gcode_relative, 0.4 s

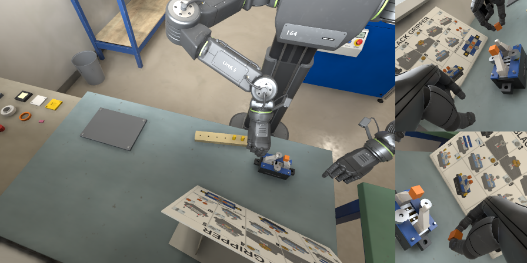R 516 -83 105, 0 -1 -100, 96 28 0, 3, tips 13 29 104, 14 51 105, 5 38 53, -9 36 47, -18 35 43. L 526 132 102, 13 -18 -97, -69 69 -22, 13, tips 12 -21 105, 13 -58 106, 5 -36 62, -9 -34 56, -18 -33 50. Base. Camera 855 -166 677, -52 -18 -84, -30 95 -1

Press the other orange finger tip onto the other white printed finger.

T1 G91 G1 X-4.2 Y41.8 Z5.2 A0.1 B-0.3 C-12.0 S0.0
T2 G91 G1 X0.0 Y0.9 Z-0.1 A0.0 B0.0 C0.0 S13.1
